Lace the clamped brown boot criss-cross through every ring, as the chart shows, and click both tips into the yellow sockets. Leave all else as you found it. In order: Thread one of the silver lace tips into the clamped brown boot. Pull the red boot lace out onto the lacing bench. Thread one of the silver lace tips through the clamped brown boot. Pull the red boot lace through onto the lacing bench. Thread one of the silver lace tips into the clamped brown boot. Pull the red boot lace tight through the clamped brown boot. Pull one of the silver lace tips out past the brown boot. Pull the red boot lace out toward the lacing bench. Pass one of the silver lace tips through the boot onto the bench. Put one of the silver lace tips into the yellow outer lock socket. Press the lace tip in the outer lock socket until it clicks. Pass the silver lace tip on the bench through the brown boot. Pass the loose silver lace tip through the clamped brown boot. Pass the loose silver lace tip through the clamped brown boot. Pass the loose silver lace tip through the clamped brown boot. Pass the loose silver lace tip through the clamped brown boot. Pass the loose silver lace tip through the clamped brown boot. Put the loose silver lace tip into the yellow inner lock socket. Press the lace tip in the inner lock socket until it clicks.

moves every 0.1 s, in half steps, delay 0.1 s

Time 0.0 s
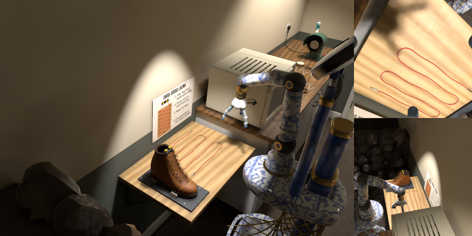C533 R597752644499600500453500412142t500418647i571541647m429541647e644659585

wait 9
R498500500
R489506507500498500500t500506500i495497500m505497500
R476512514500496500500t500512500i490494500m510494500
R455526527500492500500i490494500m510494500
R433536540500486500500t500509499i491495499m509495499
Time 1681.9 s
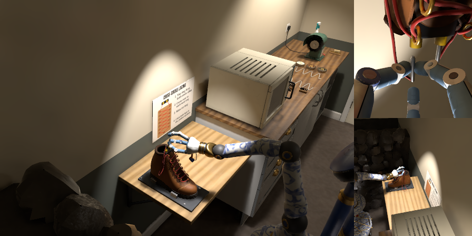C533 R501739564404500527476452415024t500489647i509505647m467520649e630709517

R501504498
R501508496
R501510496
R499510496
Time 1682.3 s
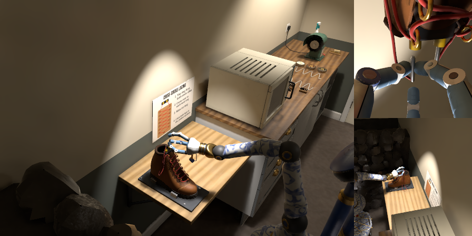C533 R501740564404499527476453415024t500489647i509505647m467520649e630709517

hold
hold
R502500500
hold
hold
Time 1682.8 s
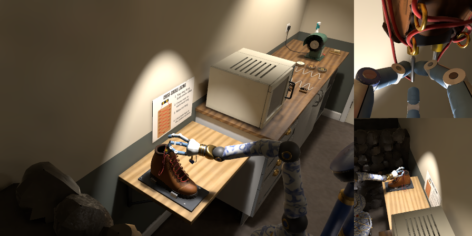C533 R501741564404499527476452415024t500489647i509505647m467520649e629709517

R500502500
R500504500
R500504500
R500504500
R500506500
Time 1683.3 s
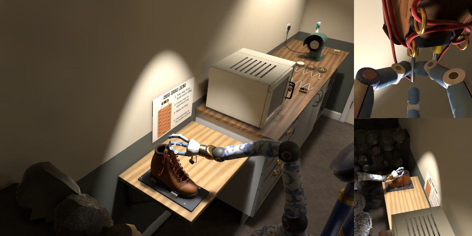C533 R501742564404499527476452415024t500489647i509505647m467520649e629709517

R500506500
R500504500
R500504500
R500504500
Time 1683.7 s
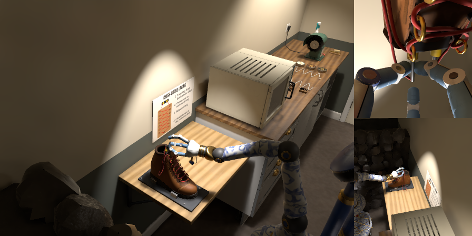C533 R501743564404499527476453415024t500489647i509505647m467520649e629710517

R500504500
hold
R500502500
hold
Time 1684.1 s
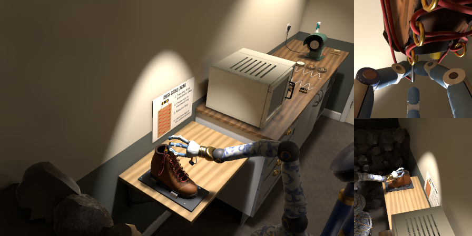C533 R501744564404499527476452415024t500489647i509505647m467520649e629710517

hold
hold
hold
R500502500
hold
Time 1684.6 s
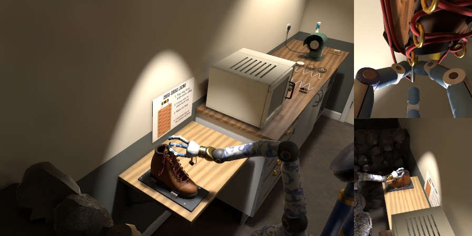C533 R501744564404499527476453415024t500489647i509505647m467520649e629710517

Rt500501500i500500499
hold
Rt500502500
Rt500503500i498499500
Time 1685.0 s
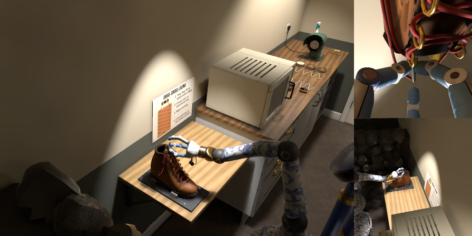C533 R501745564404499527476452415025t500489647i510506647m467520649e629710518

Rt500498500i501500500
Rt500495499i502501499
Ri504502500
Rt500496499i503501500
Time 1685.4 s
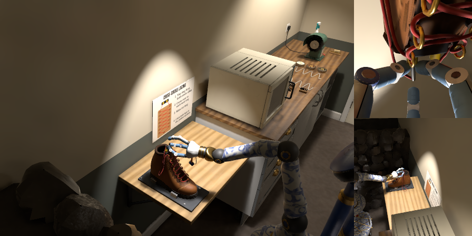C533 R501745564404499527476453415027t500487647i511506646m467520649e629710518

Rt500499500i501500500m499500499
Rt500501500
Rm498500498
Ri499500500
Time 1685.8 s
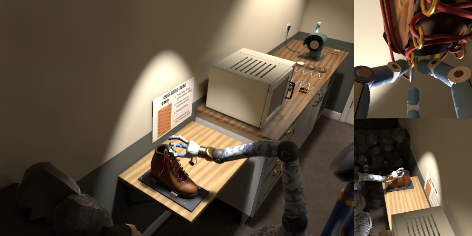C533 R501745563404499527476452415030t500485646i513507646m466520648e629710518

hold
hold
hold
R508500498
R514498497
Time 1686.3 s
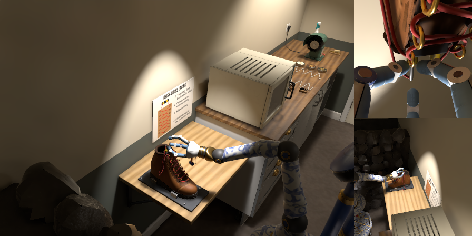C533 R501745564404499527476452415030t500486646i512507646m465520647e629710518

R519496495
R519496494
R523490493
R527484492
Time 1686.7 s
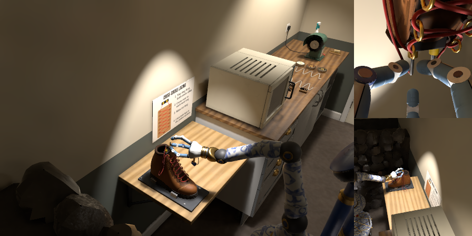C533 R504744563404499527476453415030t500486646i512507646m465520647e631708515

R527478492
R521480493
R512488497
hold
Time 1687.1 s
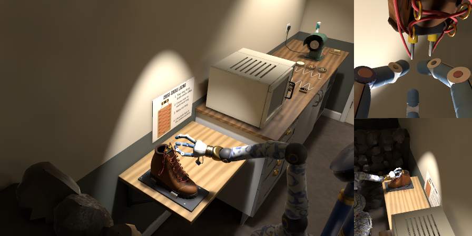C533 R509741561404499527476453415030t500486646i512507646m465520647e634706509

hold
hold
hold
R500496498494500499500
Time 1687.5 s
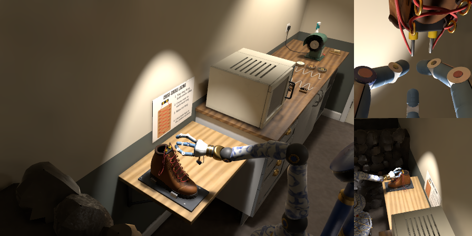C533 R510740561404499527476453415030t500486646i512507646m465520647e635706509

R500492498484502502500
R498484499472506504500
R495478497461510507500
R495472495449514510500
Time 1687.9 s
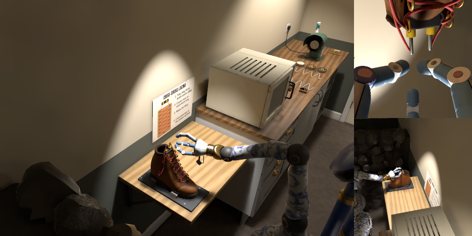C533 R510739561404501529476443421030t500486646i512507646m465520647e635705507

R495470495443516511500
R493468496444518513500
R493470496444518515500
R493468496444518517500
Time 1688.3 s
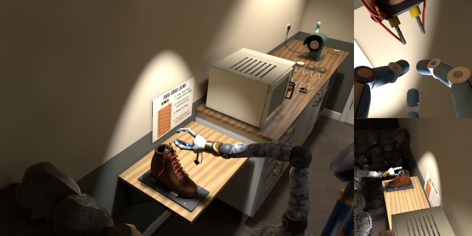C533 R509733560408507537474417451030t500486646i512507646m465520647e636704502

R495470497447520519500
R495472495451520518500
R495474495457518518500
R495482497468514514500
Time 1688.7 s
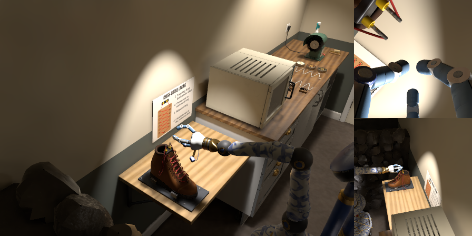C533 R507727560412512546481402490030t500486646i512507646m465520647e635704499

R498490500481508508500
R500496500491504504500
hold
hold
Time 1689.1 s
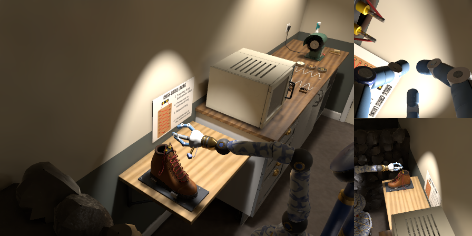C533 R507724559414514550488401507030t500486646i512507646m465520647e635704497

hold
Rt500512495i504502499m506497500
Rt500516491
Rt500516490m506497500
Rt500515489i505503500m506497500
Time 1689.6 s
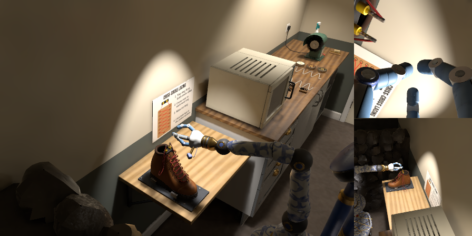C533 R507724559414514550488401507023t500495642i514508646m468518647e635704497

Rt500514488i506503501m506497500
Rt500513487i506504501m506496500
Rt500512487i505503501
Rt500510486
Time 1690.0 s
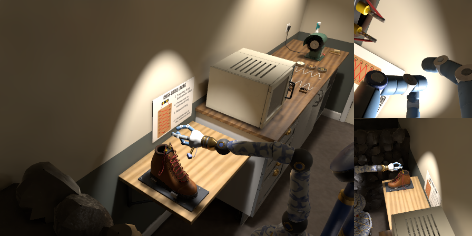C533 R507724559414514550488401507028t500513628i519511646m475515647e635704497

Rt500509490
Rt500506492
Rt500504495
Ri501500500
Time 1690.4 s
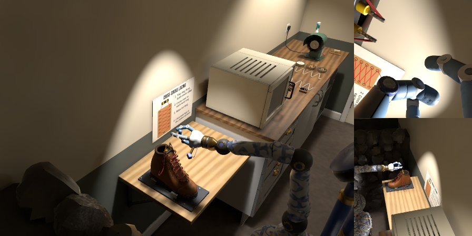C533 R507724559414514550488401507035t500525614i522513647m477513647e635704497

Rt500501497i496498501m504498501
hold
Rt500500498m504498501
Rt500500498i495497500m505497500
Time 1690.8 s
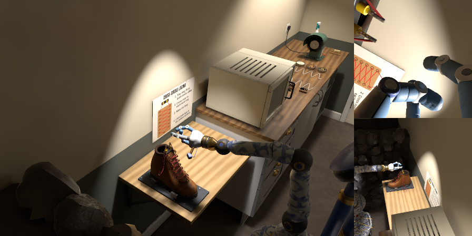C533 R507724559414514550488401507033t500526610i520512647m480512648e635704497

Rt500501497i494496499m506497499
Rt500501497m506497499
Rt500501497
Rt500501497
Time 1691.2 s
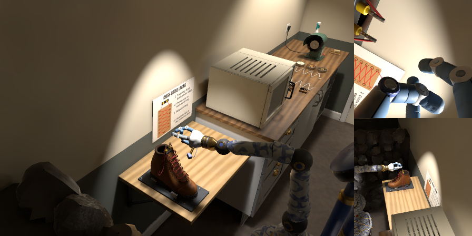C533 R507724559414514550488401507024t500527607i514508647m485509647e635704497

Rt500501497
Rt500500497
Rt500500497
Rt500500499
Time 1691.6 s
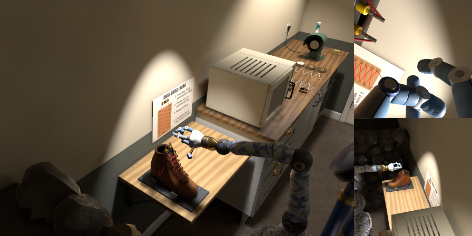C533 R507724559414514550488401507023t500528603i513508647m487508647e635704497

hold
R498500500
R491500506
R480502513
R466506520
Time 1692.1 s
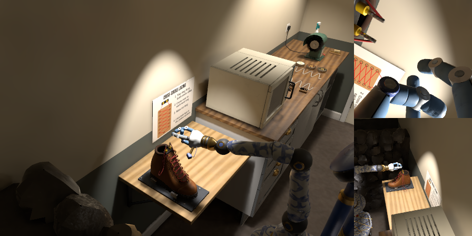C533 R506725560414514550488401507023t500528602i513508647m487508647e634704498

R456508525t500500499
R451508530e459516543
R451508530t500500501e457520543
R451508530t500500501e455522537
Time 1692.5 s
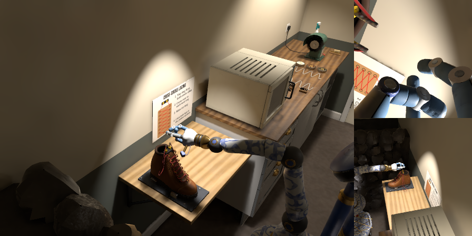C533 R498726565415514550488401507023t500528602i513508647m487508647e627707505

R453508525e455522529
R462506521502502500500e462518521
R473504517t500500499e473514515
R486500509e485508508
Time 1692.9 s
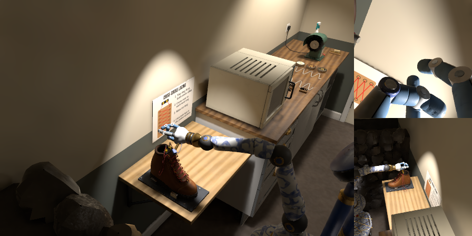C533 R489728570415514550488401507023t500528603i513508647m487508647e618711511

hold
hold
Rt500500501
hold
R500502500
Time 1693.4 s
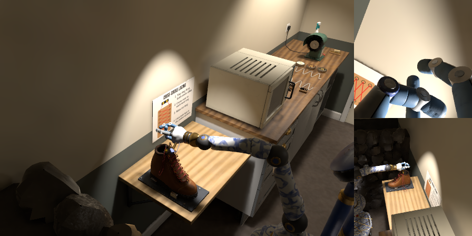C533 R487728572415514551488401507023t500528602i513508647m487508647e616712512

R500506498
R501510498499498502500
R502510500t500500499
R502506500
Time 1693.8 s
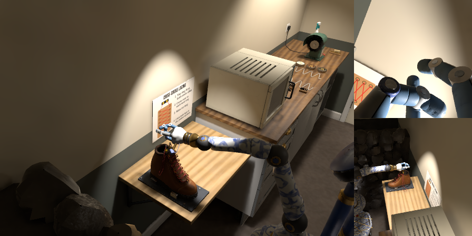C533 R487729571415514550488401507023t500528603i513508647m487508647e616712513

hold
hold
Rt500500501
R499500502
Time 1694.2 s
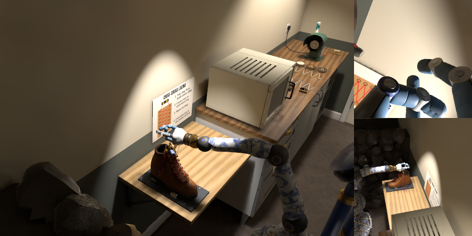C533 R487730571414513550489401507023t500528602i513508647m487508647e617712513

R493502506
R486502511501500498500
R479504515t500500499
R477502516
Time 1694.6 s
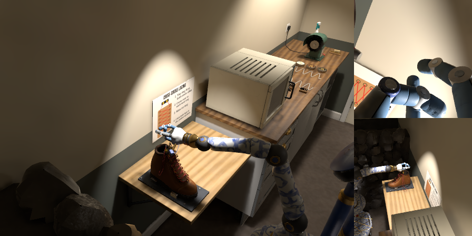C533 R485731572415514550488401507023t500528603i513508647m487508647e615713514

R481504515
R488506511
Rt500500501
R499500502
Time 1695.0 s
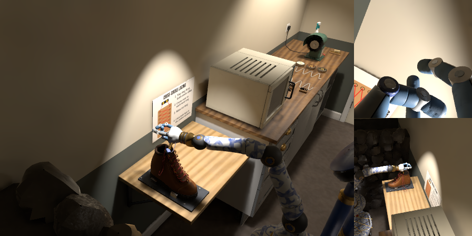C533 R482732575415514550488401507023t500528602i513508647m487508647e611715515

hold
hold
R500500500t500500499
R500502500
R500504500
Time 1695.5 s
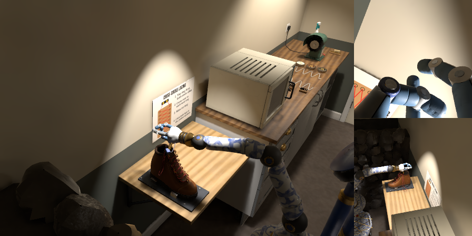C533 R481732576415514550488401507024t500528603i513508647m487508647e610716515

R500504500
R500504500t500500501
R500504500
R500504500
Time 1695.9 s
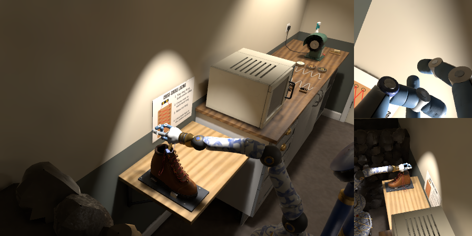C533 R481733576415514550488401507024t500528602i513508647m487508647e611716516

R500500500t500500499
Rt500499499
Rt500498500
Rt500497500
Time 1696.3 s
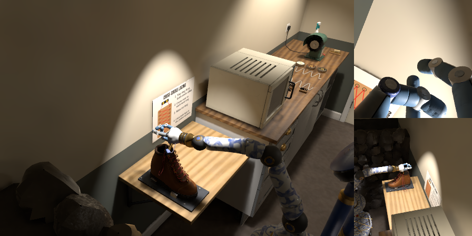C533 R482733575415514550487401507024t500528602i513508647m487508647e611716516

hold
Rt500500499
Rt500502501
Rt500505502
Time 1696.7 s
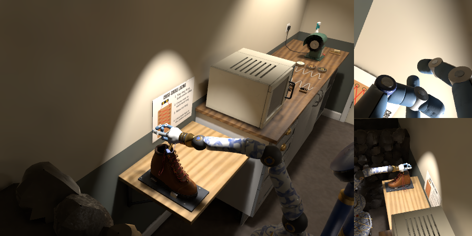C533 R482733576415514550487401507022t500526601i513508647m487508647e611716516

Rt500505498
Rt500503495
R498498500t500500496
Rt500497501
